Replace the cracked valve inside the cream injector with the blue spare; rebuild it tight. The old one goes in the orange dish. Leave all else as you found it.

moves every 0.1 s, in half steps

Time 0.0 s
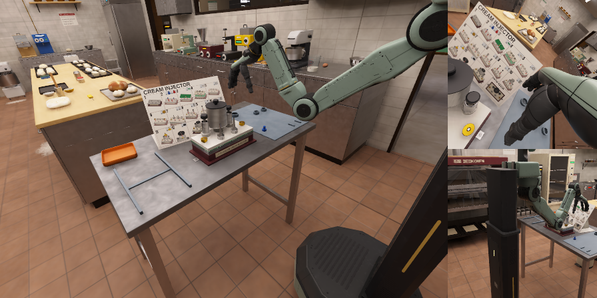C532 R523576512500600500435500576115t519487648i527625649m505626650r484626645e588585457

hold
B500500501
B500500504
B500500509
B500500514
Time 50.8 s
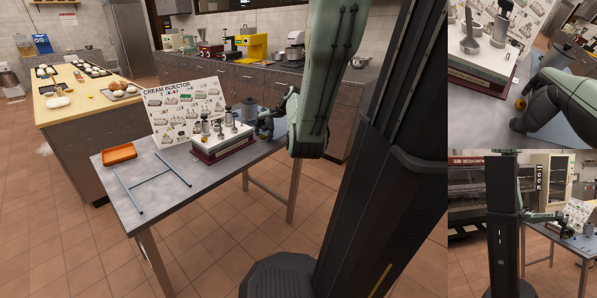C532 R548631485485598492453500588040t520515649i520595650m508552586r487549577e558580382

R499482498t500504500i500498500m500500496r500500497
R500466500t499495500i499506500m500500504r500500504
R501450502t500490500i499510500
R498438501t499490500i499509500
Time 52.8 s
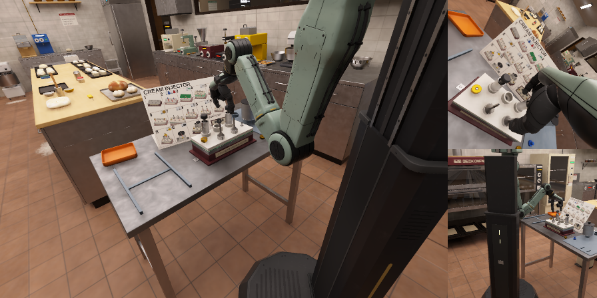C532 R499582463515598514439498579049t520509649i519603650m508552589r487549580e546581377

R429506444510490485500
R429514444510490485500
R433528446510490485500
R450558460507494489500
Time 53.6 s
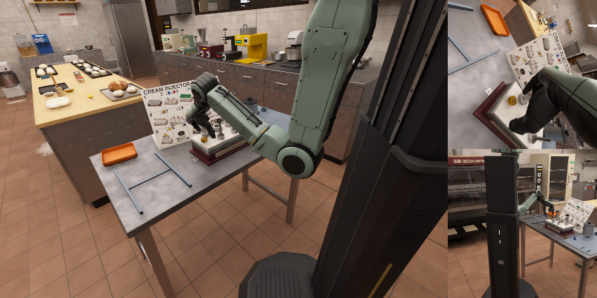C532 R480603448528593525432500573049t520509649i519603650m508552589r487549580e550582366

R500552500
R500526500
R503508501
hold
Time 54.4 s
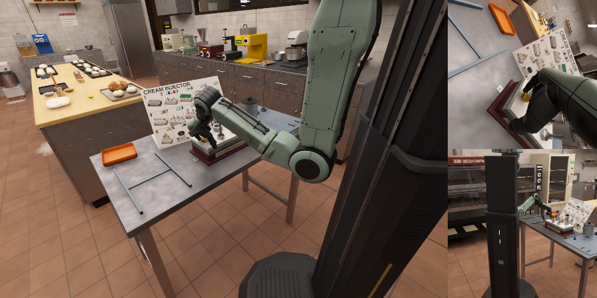C532 R481610440527593526432499573053t520509649i519610650m508552589r487549580e558582360

R527500466i500492500
R533500514i500495500
R534500552499500498500i500499500
R521502562i500501500
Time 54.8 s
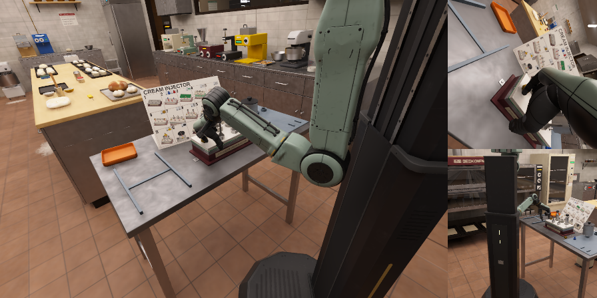C532 R488610440527593525431500573046t519509649i520596650m508552589r487549580e561582357

R504502560i499508500
R488502544i499513500
R479502519i500510500
R469500485i500501500
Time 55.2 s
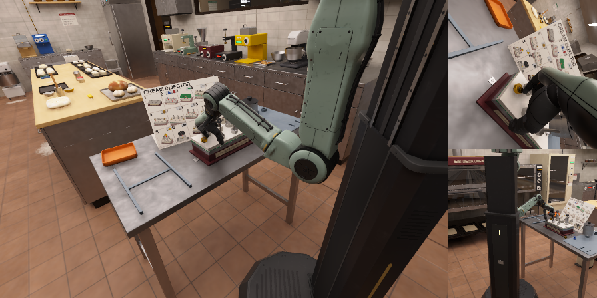C532 R487610449527593525432500573051t520509649i519605650m508552589r487549580e556582361

R466498455
R478498441i500497500
R493500439i502491501
R512502452i502486501
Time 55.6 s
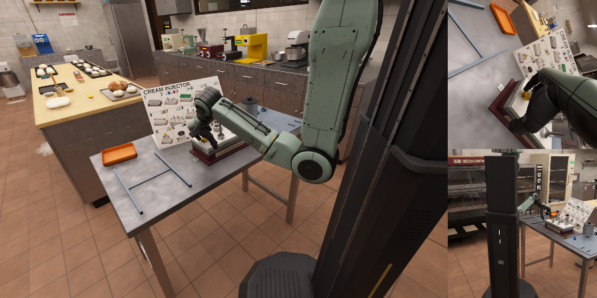C532 R482610439527593526432500573054t519509649i519611649m508552589r487549580e558582360

R525500475i501487501
R533500514i500496500
R535500549i499502500
R521500562
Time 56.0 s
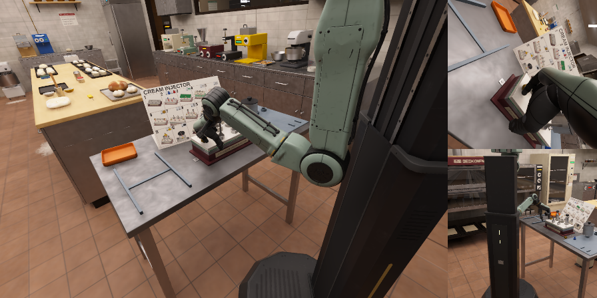C532 R488610440527593525431500573046t520509649i521595650m508552589r487549580e561582357

R504500560i499508500
R488502544i499513500
R477502520i500511500
R469498485i500502500
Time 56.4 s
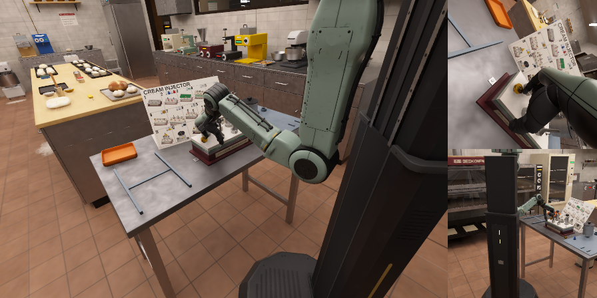C532 R487610449527593525432500573051t520509649i519606650m508552589r487549580e556582361

R467498454i500498500
R478498441
R494500441i502491501
R512502452i502486501
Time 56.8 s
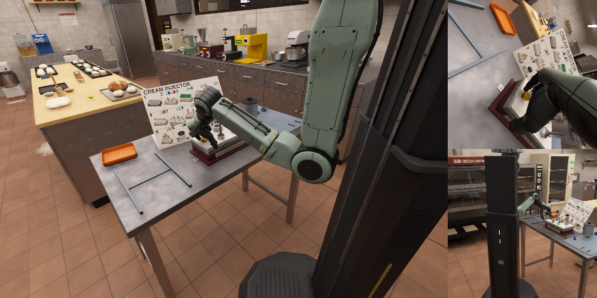C532 R482609439527593526432500573054t519509649i519612649m508552589r487549580e558582360

R524500473i501486501
R533500514i500495500
R535500549i499501500
R522500563i499504500
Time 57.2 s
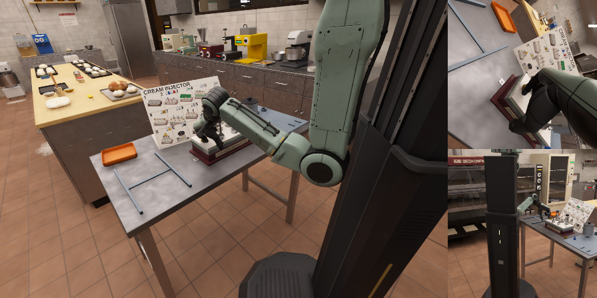C532 R488609440527593525431500573046t520509649i521595650m508552589r487549580e561582358

R504500560i499508500
R488502544i499513500
R479502519i500510499
R468500484i500502500
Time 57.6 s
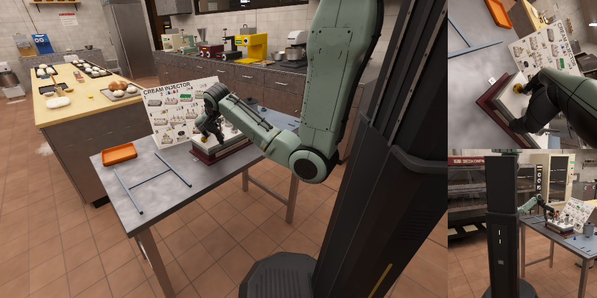C532 R487610449527593525432500573050t520509649i519605650m508552589r487549580e556582361

R465498453i500498500
R478498441
R494500441i502491501
R513500454i501486501
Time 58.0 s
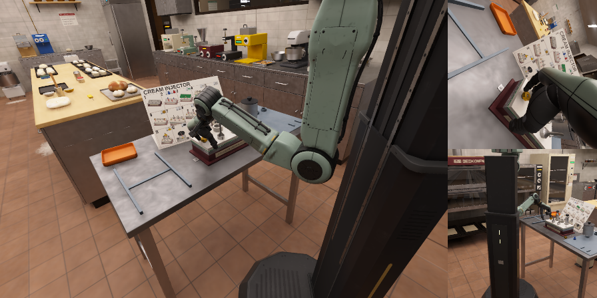C532 R481609439527593526432500573053t519509649i520611649m508552589r487549580e558582360

R525500475i500488501
R533500514i500497500
R535500549i500502500
R521500562
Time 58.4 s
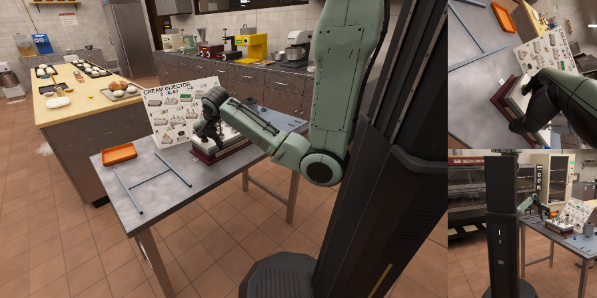C532 R488609440527593525431500573046t520509649i521595650m508552589r487549580e561582358

R504502560i499509500
R488502544i499513500
R477502520i500511500
R469500485i500502500
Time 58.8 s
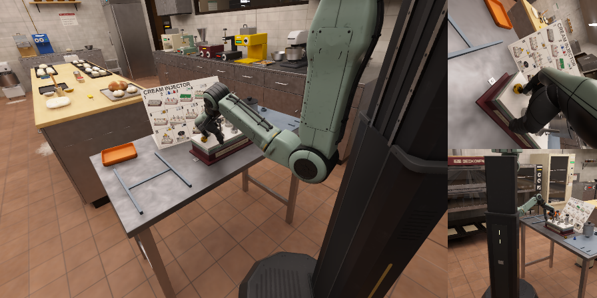C532 R487609449527593525432500573051t520509649i519605650m508552589r487549580e556582361

R466498460i500498500
R479498466
R491500484i501492500
Ri501490501
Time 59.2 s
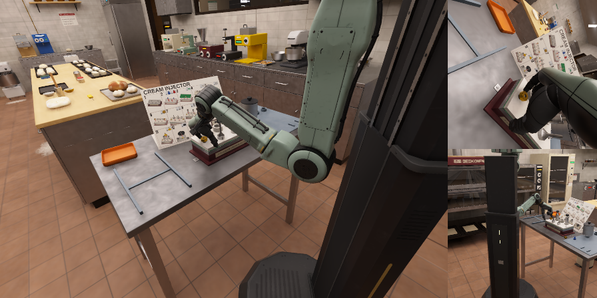C532 R482609444527593526432500573053t519509649i519610649m508552589r487549580e556582362

Ri501489501
R505500497i501488501
R506500490i502487500
R505500468i501486500
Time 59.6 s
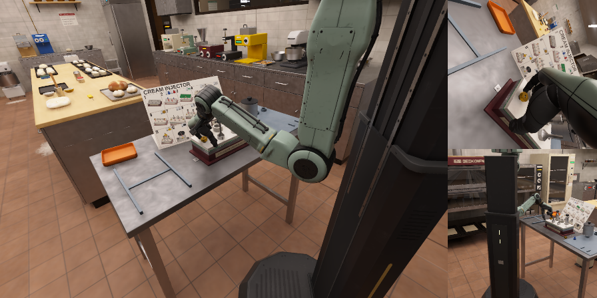C532 R481609443527593526431500573053t519509649i519609650m508552589r487549580e556582362

R509500451i501485500
R519500457i500485500
R529500482
R533500522i499505500
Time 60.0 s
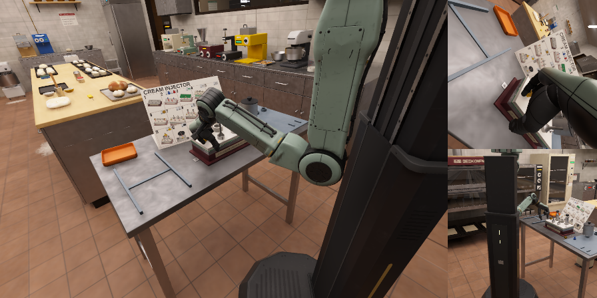C532 R485609436527593526431500573045t519509649i520594649m508552589r487549580e561582358

R530502554i499508501
R517502562i499508501
R502502556i499511500
R486502540i499514500
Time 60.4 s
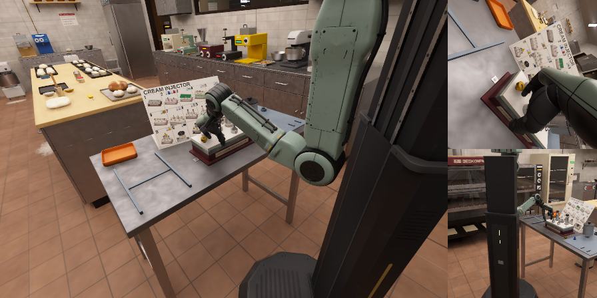C532 R489609447527593525431500573047t520509649i519598650m508552589r487549580e558582360

R476502514i500510499
R467500478i500501500
R467498450i500498500
R483498441
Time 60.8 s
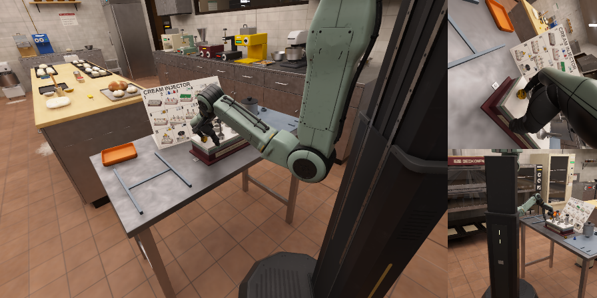C532 R483609445528593526432500573054t519509649i518612649m508552589r487549580e556582362

R500498443i502490501
R514500455i501486501
R526500481i500488501
R535500522i500497500
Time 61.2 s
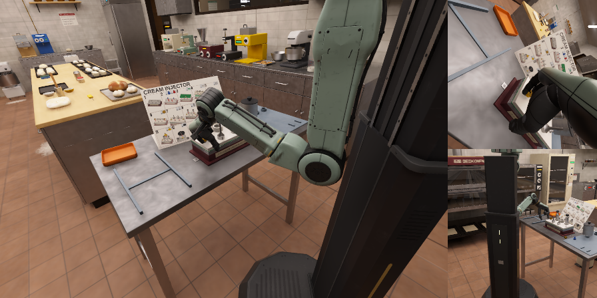C532 R484609436527593526431500573048t519509649i520601650m508552589r487549580e561582358

R532500553i500502500
R517500562
R500502557i499510500
R486504540i499514500
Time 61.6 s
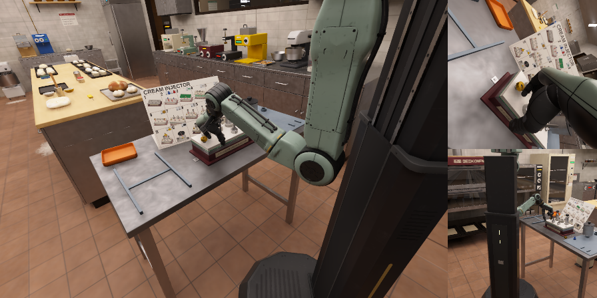C532 R489609447527593525431500573047t520509649i520597650m508552589r487549580e558582360

R476502514i500511499
R467498478i500501500
R468498451i500498500
R483498441i500496500
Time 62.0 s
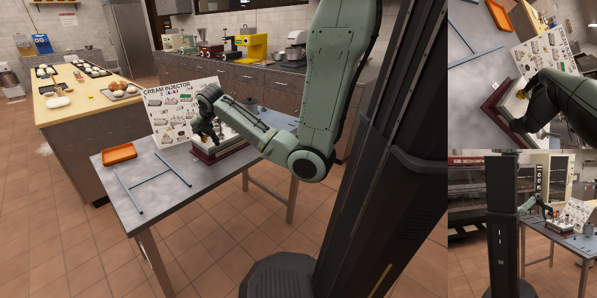C532 R483609445528593526432500573054t519509649i518612649m508552589r487549580e556582362

R500500443i501490501
R514500455i501486501
R526500481i500488501
R533500522i500496500
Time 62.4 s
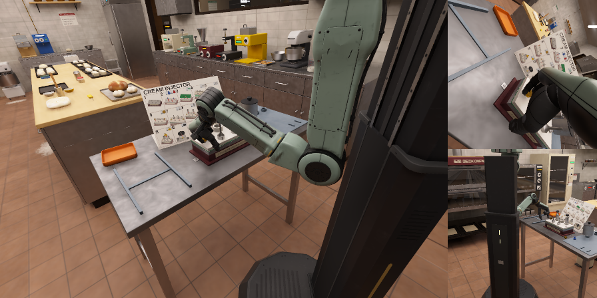C532 R484609436527593526431500573048t519509649i520600650m508552589r487549580e561582358

R533502555i500502500
R517502562i500504500
R502502556i499511500
R486502540i499515500
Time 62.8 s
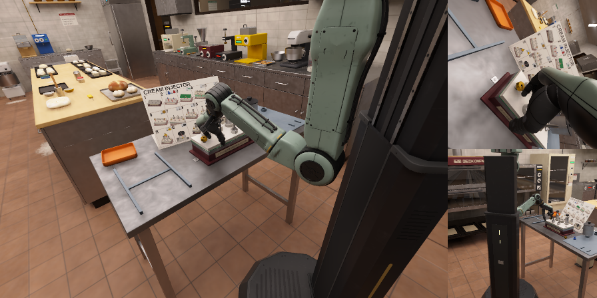C532 R489609447527593525431500573047t520509649i519598650m508552589r487549580e558582360

R476502514i500511500
R467500478i500501500
R467498450i500497500
R481498442
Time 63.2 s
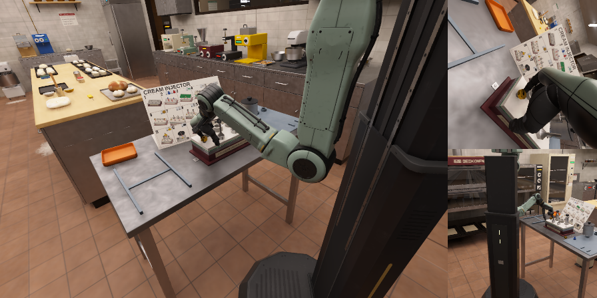C532 R483609445528593526432500573054t519509649i518612649m508552589r487549580e556582362

R498498444i501490501
R514500455i501486501
R526500481i500488501
R535500522i500497500
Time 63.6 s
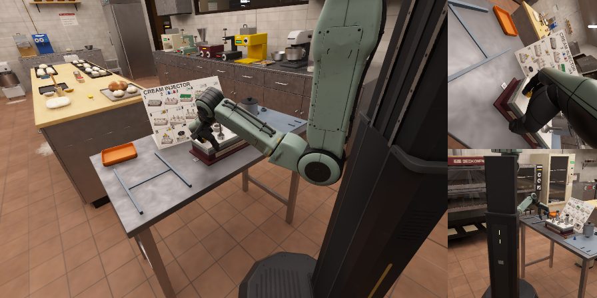C532 R484609436527593526431500573048t519509649i520600650m508552589r487549580e561582358

R535502554i500502500
R518500564i500504500
R500500557i499511500
R486502540i499514500
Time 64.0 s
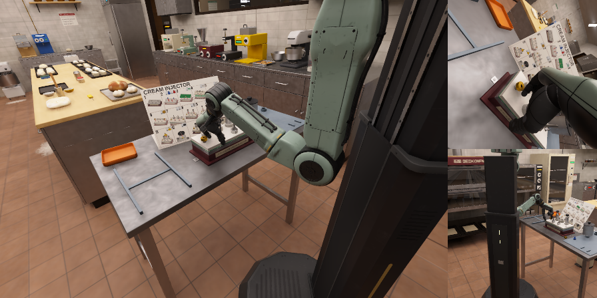C532 R489608447527593525431500573047t520509649i519598650m508552589r487549580e558582360

R476502514i500510499
R468500477i500501500
R466498457i500497500
R481498470
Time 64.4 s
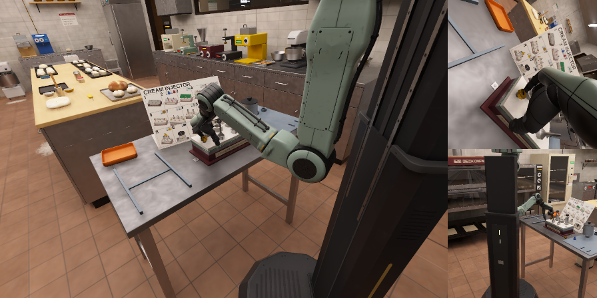C532 R483609445528593526432500573053t519509649i518611649m508552589r487549580e555582362

Ri501491501
Ri501489501
Ri502488501
R503500489i502488500
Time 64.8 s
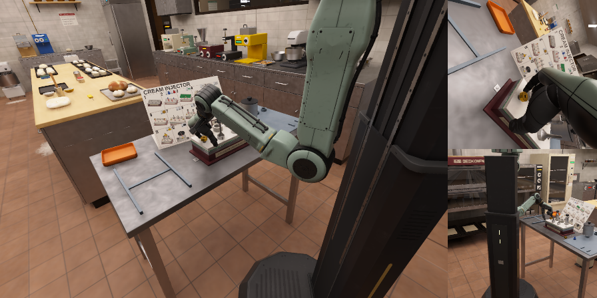C532 R482609444527593526432500573053t519509649i519610650m508552589r487549580e555582362

R505500468i502487500
R509502451i501486500
R519502460i499487500
R525500484i499497500
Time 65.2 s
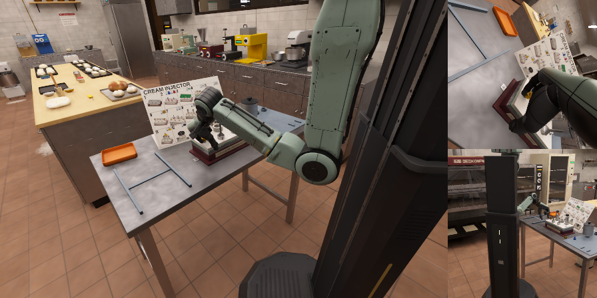C532 R483609436527593526431500573046t519509649i521596650m508552589r487549580e560582359

R532500523i499506500
R532502553i499507501
R518500561i500506500
R502500556i499511500
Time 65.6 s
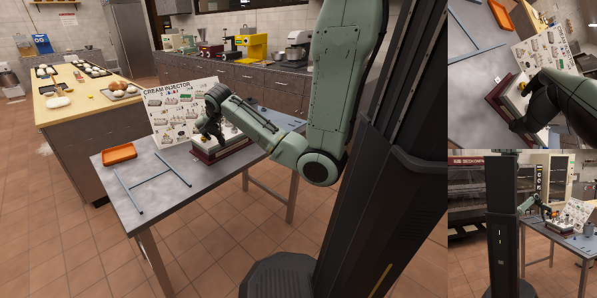C532 R489608444527593525432500573045t520509649i520594650m508552589r487549580e559582359

R486502540i500513500
R476502514i500505500
R467500475i500499500
R467498450
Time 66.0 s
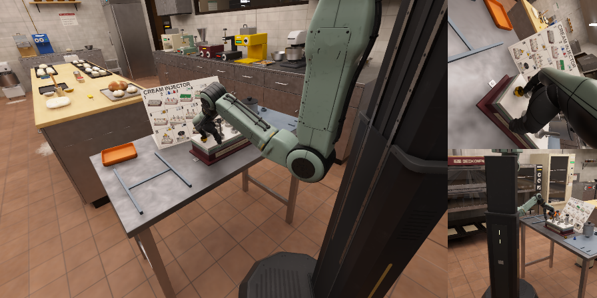C532 R484609447528593525432501573051t519509649i519606650m508552589r487549580e555582362

R481498442
R501502444i501491501
R516502459i500488501
R525500484i500493500
